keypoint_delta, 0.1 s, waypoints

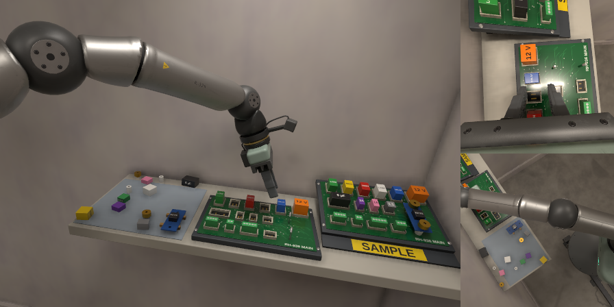R 124 319 580, 39 92 -9, -15 -3 -99, 34. Base. Camera 401, 2 37 93, 100 -6 0

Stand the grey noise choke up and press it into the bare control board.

R452490479391522495401518509
